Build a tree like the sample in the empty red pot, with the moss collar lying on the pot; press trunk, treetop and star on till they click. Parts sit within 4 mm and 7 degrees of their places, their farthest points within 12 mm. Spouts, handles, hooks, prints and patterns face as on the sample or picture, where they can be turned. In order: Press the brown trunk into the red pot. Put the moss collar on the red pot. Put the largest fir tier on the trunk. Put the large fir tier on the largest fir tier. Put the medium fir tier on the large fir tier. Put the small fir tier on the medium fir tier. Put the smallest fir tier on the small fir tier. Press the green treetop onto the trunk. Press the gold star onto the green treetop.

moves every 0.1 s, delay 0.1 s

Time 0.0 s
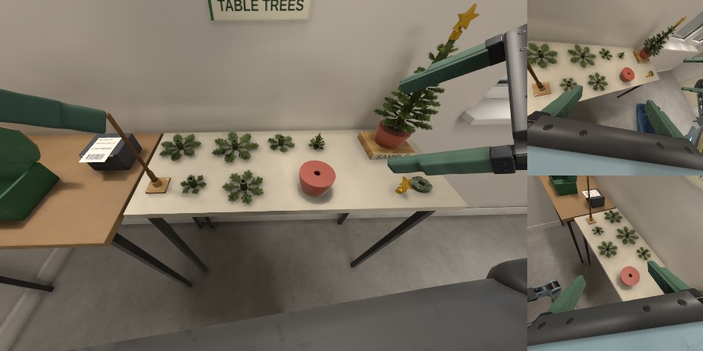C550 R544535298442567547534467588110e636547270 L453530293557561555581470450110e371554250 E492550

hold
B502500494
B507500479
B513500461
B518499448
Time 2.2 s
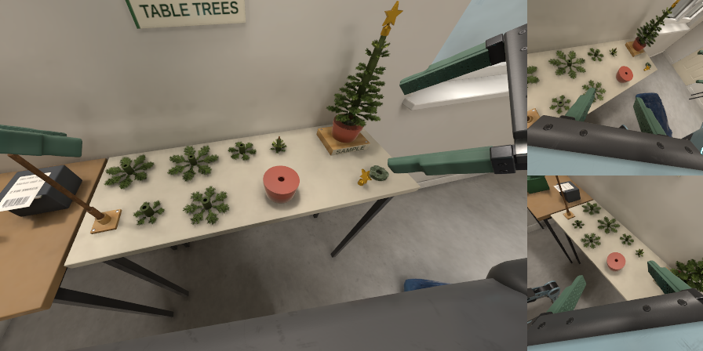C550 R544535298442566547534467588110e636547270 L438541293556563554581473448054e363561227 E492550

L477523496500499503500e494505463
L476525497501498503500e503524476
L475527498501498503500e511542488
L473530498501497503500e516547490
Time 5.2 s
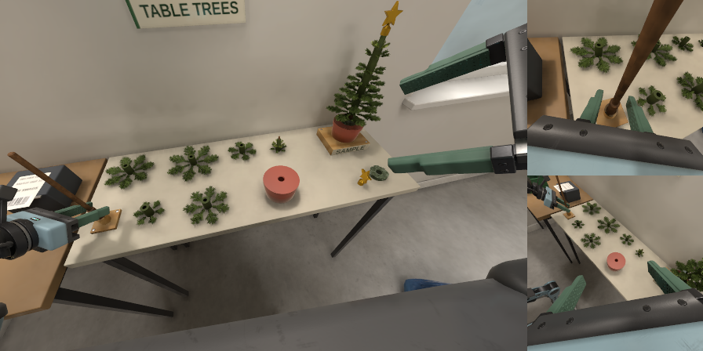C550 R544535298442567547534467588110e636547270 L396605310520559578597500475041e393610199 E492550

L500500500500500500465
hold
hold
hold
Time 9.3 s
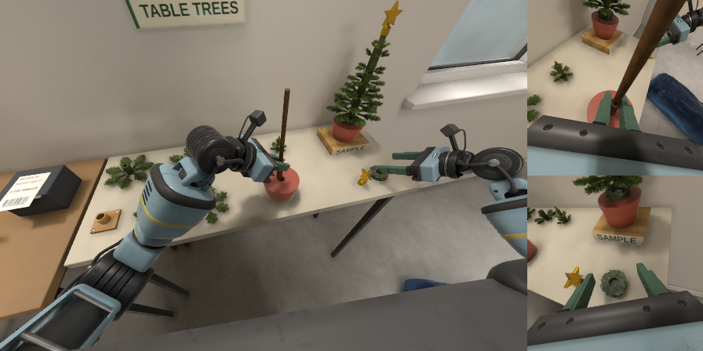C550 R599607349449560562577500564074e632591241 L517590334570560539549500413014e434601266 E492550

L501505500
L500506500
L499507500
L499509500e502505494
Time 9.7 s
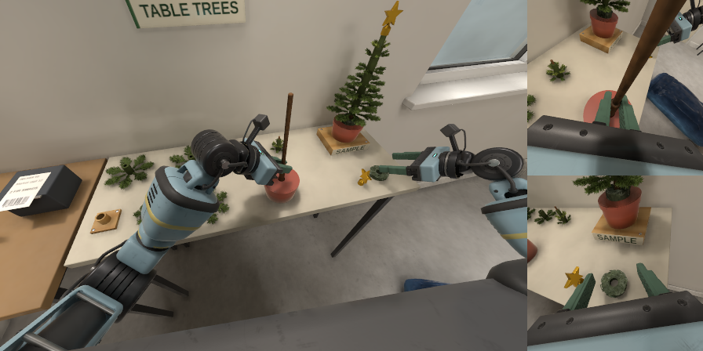C550 R599607349449560562577500564074e632591241 L518593334570560539549500413014e434602265 E492550

L500514500
L500517500
L500515500
L500509500
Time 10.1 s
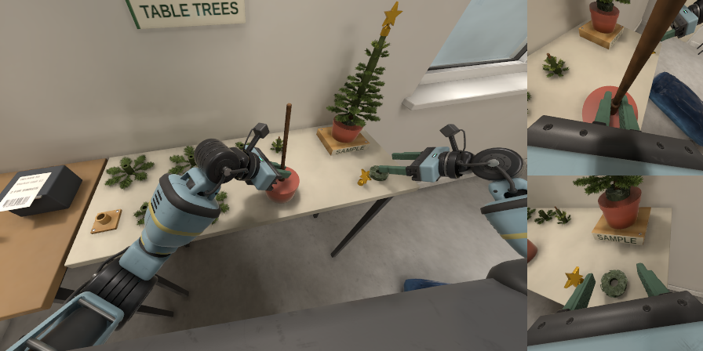C550 R599607349449560562577500564074e632591241 L518599334570560539549500413014e434605262 E492550

L500506499
hold
hold
L500511500498500502500
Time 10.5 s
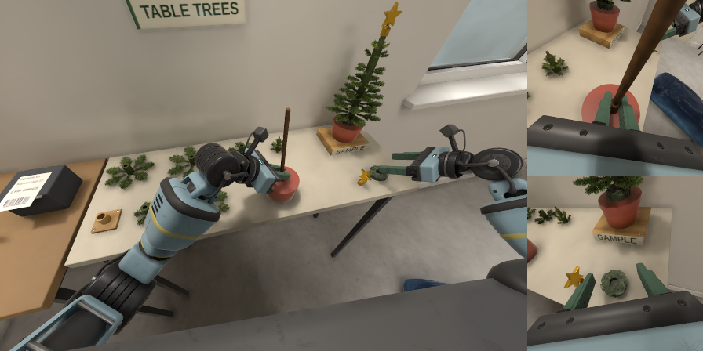C550 R599607349449560562577500564074e632591241 L518599334570559540549500413014e434605262 E492550

L501515501497500504500
L501518501496500504500
L500520501
hold
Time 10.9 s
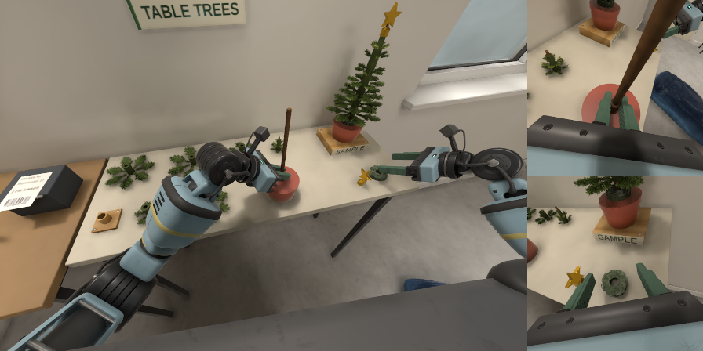C550 R599607350449560562577500564074e632592241 L518600335569560540549500413014e434604263 E492550

L501520501497500503500
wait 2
L500510500498500501500
L500502500500500500500
L500498500
L500496500500500499500
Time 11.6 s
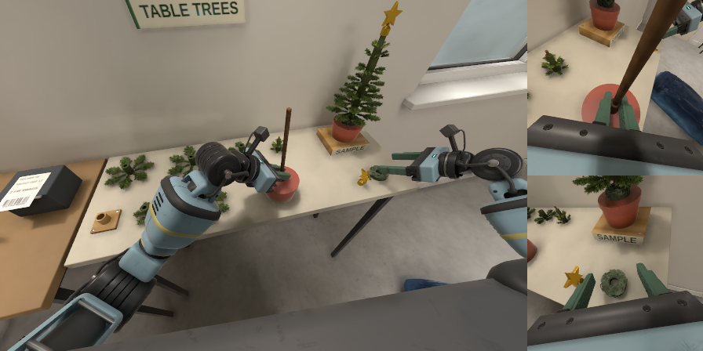C550 R599607349449560562577500564074e632591241 L518599334569560540549500413014e434604262 E492550

hold
hold
L500496499500500500526
hold
hold
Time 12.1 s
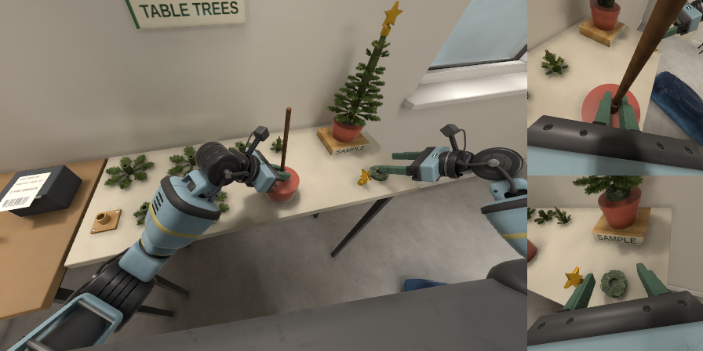C550 R599607349449560562577500564074e632591241 L518598334570560540549500413024e434604263 E492550

L499502500
hold
hold
hold
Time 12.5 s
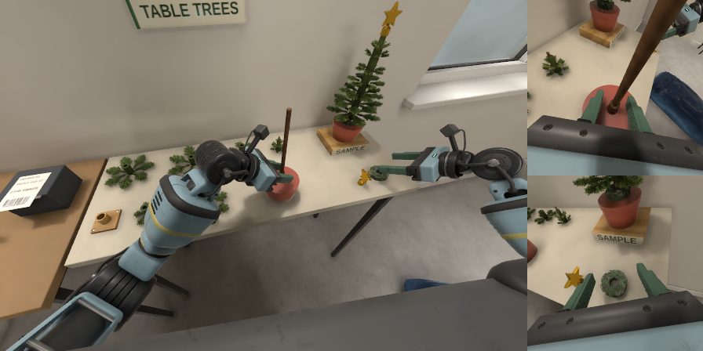C550 R599607349449560562577500564074e632591241 L518598334569560539549500413040e434604263 E492550

hold
hold
L500501500
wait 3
R496508496500500500496
R493516494
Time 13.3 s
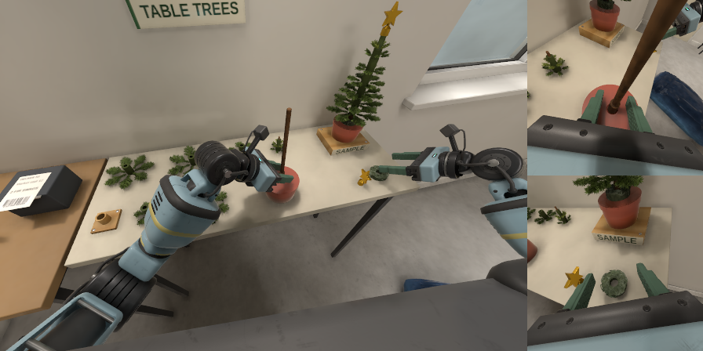C550 R598608349449560562577500564072e632592240 L518599334569560539549500413040e434604262 E492550

R493519498
R495518502
R496515504
R498511503
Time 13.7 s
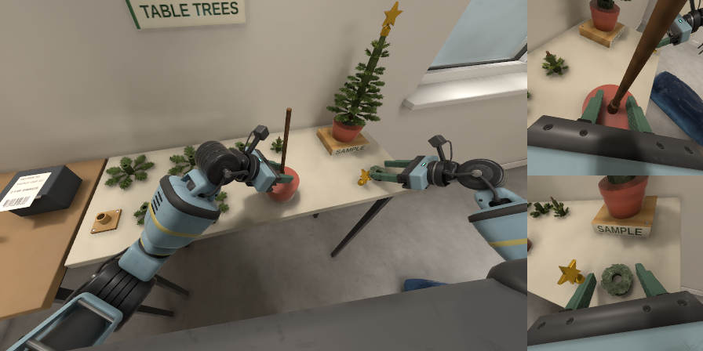C550 R596616349449560562577500564070e630595239 L518599334569560539549500413040e434604262 E492550

R499506501
hold
hold
R500500500500500500479 L500500500500500500504
hold
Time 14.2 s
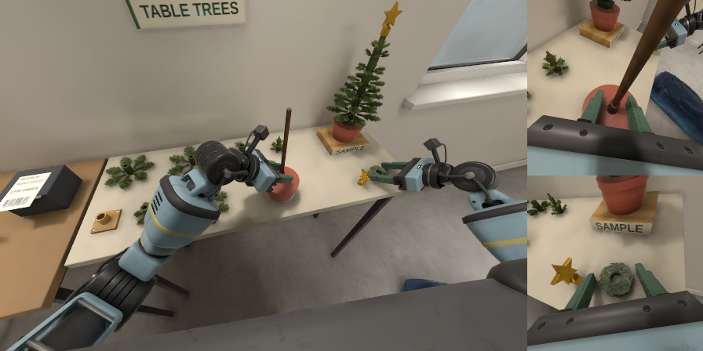C550 R596618349448560562577500564070e629596239 L518598334569560539549500413044e434604262 E492550

hold
hold
hold
hold
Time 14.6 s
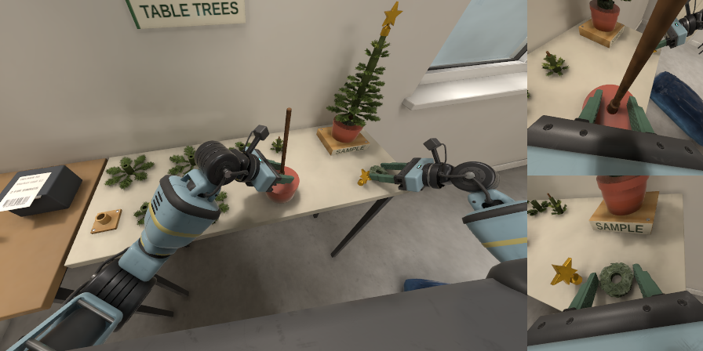C550 R596618349448560562577500564052e629596239 L518598334569560539549500413044e434604262 E492550

hold
hold
R501498500 L498500499
R502488501 L491496495
R503475503500498500500 L481491491
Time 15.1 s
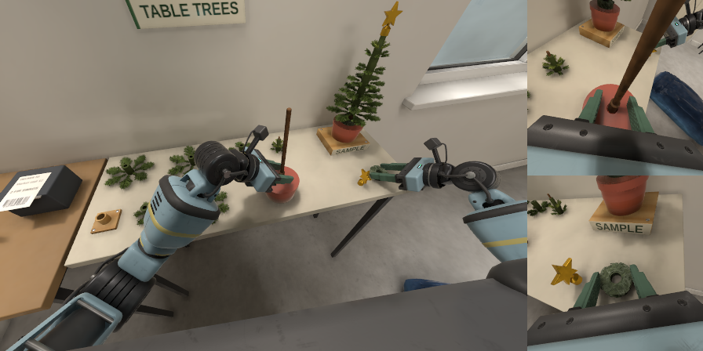C550 R596616349448560562577500564052e630595240 L516598333569560539549500413044e432604262 E492550

R498462503500497500500 L468490492501501499500
R491455502499496500500e508484516 L458493497e471502490
R480453499499495500500e506485517 L452497505501500500500e471500490
R472454496500495500500e505485517 L451501512501500500500
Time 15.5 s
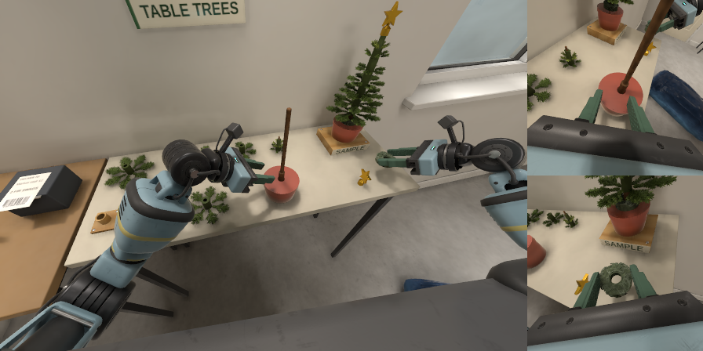C550 R592597350445560558573501569052e633588246 L499595332570559540549501413044e421605258 E492550

R467456494500495500500e503485518 L451503517
R465458493500495500500e500486520 L452504520
R463459493500494500500e498487522 L453504522501500499500
R461461492500494500500e496488525 L453506523
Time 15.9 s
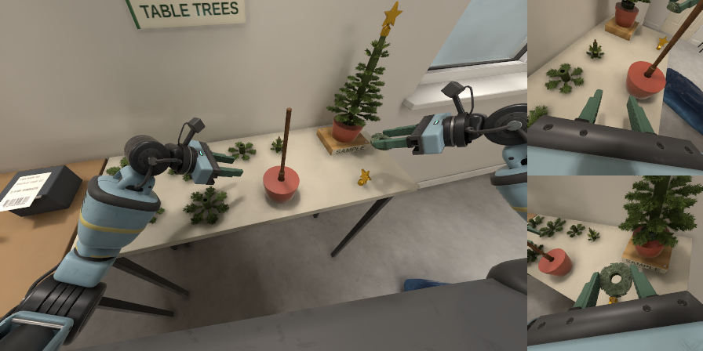C550 R577579347441560554567500574052e634582255 L479596340571558540549501413044e410602256 E492550

R460462491500494500500e493489527 L453507524
R460463490500494500500e489490529 L454506524
R459464490500494500500e485491532 L455507525500500499500
R458466490500493500500 L456509525500499499500
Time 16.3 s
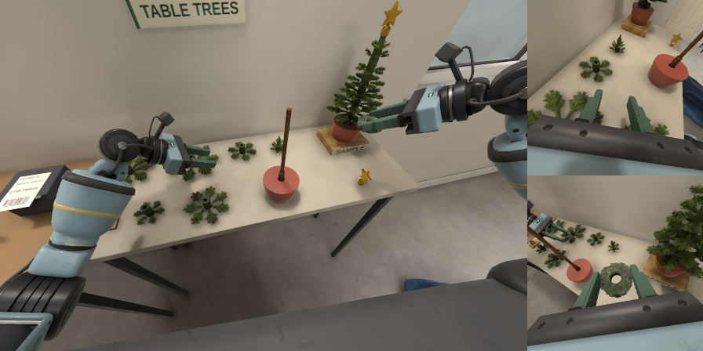C550 R560562343437560548561500579052e629577267 L458598350572557540548501412044e404597258 E492550

R456467490500493501500 L458510525500499499500
R456468489500493501500 L462511523
R456471489500492500500 L473512518500499499500
R458476490500492500500 L484511511
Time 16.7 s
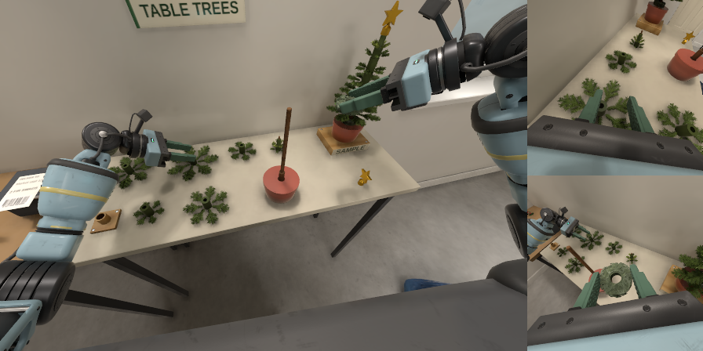C550 R538547338431560540550500587052e619571282 L442604360573555541549500413044e403591262 E492550

R466485492500494501500 L493507505
R477492495500496501500
R489497497
L501500500
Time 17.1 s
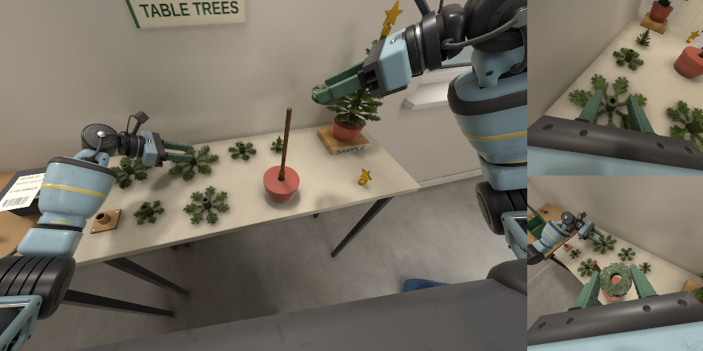C550 R529544336429560536546501589052e612569289 L441604361573555541549500413044e403591262 E492550

R500500500
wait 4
L500499500
hold
hold
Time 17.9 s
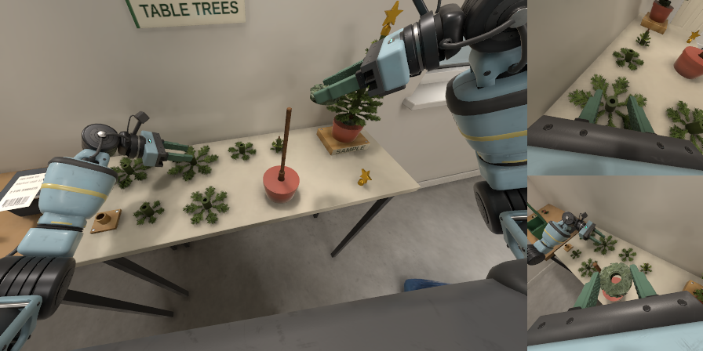C550 R529544336429560536546501589052e612569289 L441604361572555541549500413044e403591263 E492550

hold
R491501498
R481502495
R472502493
